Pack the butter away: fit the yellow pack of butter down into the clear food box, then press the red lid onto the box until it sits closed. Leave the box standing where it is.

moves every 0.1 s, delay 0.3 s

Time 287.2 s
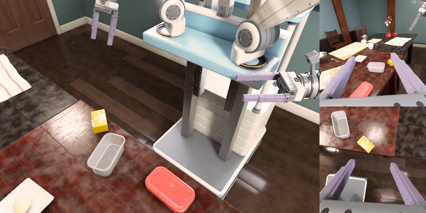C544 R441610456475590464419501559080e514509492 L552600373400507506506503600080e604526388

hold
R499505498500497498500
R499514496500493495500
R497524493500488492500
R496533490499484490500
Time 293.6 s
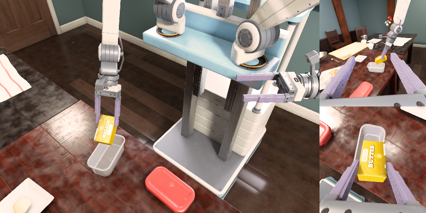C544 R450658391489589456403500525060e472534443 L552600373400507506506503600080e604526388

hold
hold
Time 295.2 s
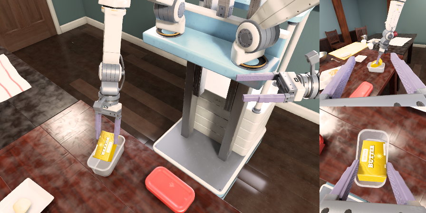C544 R449669380487592462405500532060e473544432 L552600373400507506506503600080e604526388

hold
hold
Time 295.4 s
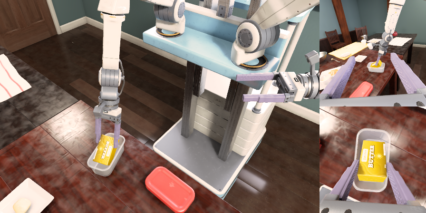C544 R449673379487592462405500532060e472547430 L552600373400507506506503600080e604526388

R500501500501500500520
hold
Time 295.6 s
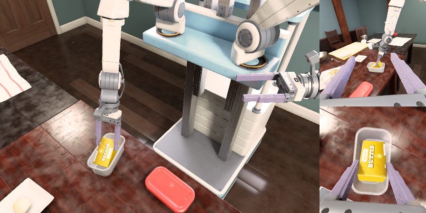C544 R449675379487591462405500532060e472550429 L552600373400507506506503600080e604526388

R500500500
hold
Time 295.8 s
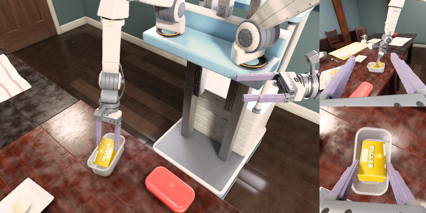C544 R449675379487591461405500532063e472550429 L552600373400507506506503600080e604526388

hold
hold
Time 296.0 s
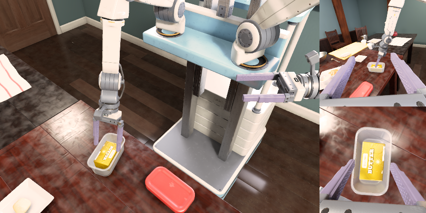C544 R449676379487592462405500532080e472550429 L552600373400507506506503600080e604526388

R500498500
R500486501
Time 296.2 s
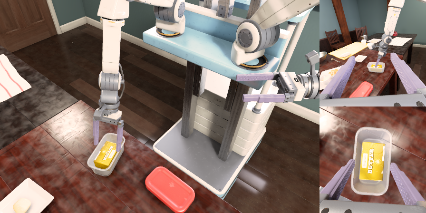C544 R449675379487592462405499532080e472550429 L552600373400507506506503600080e604526388

R501472503
R501465504
R501467504500500501500
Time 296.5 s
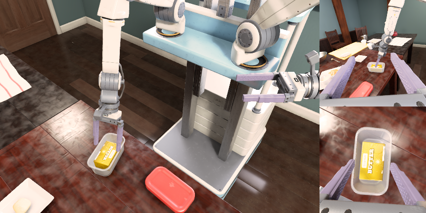C544 R449675379487592462405499532080e472550429 L552600373400507506506503600080e604526388

R500478503
R500488501500500500500
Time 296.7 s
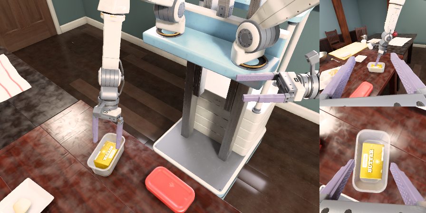C544 R449670379487592462405499532080e473547430 L552600373400507506506503600080e604526388

hold
hold
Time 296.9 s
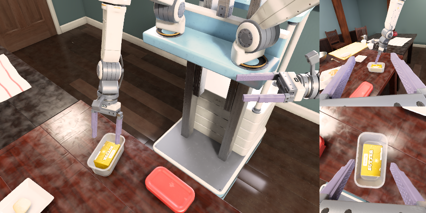C544 R449665380486591462405499532080e474542433 L552600373400507506506503600080e604526388

hold
hold
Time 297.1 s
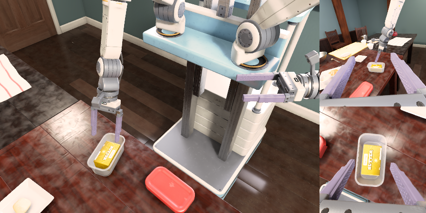C544 R449663380486591462405499532080e475540434 L552600373400507506506503600080e604526388

hold
R506501498501501499480 L493504487501496502480
